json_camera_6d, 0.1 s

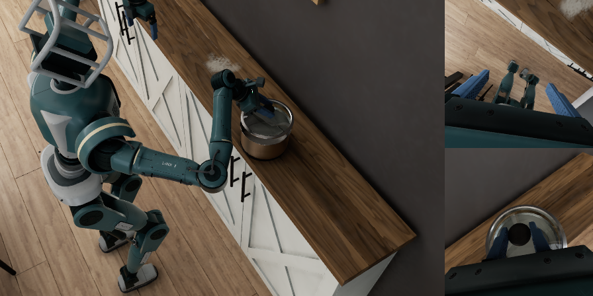R 155 -129 1577, 73 36 58, 7 80 -59, 40. L -287 -427 1716, 1 60 80, 77 50 -38, 110. Camera 2298, 0 -60 -80
{"right": {"position": [0.155, -0.129, 1.577], "rotation": [0.680, -0.473, -0.560, 0.071, 0.803, -0.591], "gripper": 0.040}, "left": {"position": [-0.287, -0.427, 1.716], "rotation": [0.633, -0.622, 0.461, 0.774, 0.504, -0.383], "gripper": 0.110}}

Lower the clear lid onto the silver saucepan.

{"right": {"position": [0.154, -0.120, 1.592], "rotation": [0.679, -0.473, -0.561, 0.071, 0.803, -0.591], "gripper": 0.030}, "left": {"position": [-0.287, -0.427, 1.716], "rotation": [0.633, -0.622, 0.461, 0.774, 0.504, -0.383], "gripper": 0.110}}
